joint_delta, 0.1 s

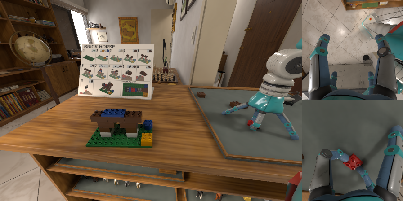R joints 40 114 -93 128 -107 35 110, 187 -522 836, 1 0 -100, -20 98 -1, 27, tips 0 -20 110, 95 0 110, 0 20 110, -92 0 112. L joints 128 88 -79 107 -47 115 -35, 304 327 1307, 0 0 -100, 0 -100 0, 126, tips 0 73 123, 73 0 123, 0 -73 123, -73 0 123. Torso joints 471. Base. Head -35 28. Camera 150 -52 1093, 72 -51 -46, -58 -82 0

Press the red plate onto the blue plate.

R504516506511518507485485t500517488i496500503m500474480r505500504 L500501500500500500500500 B500500500 E500500
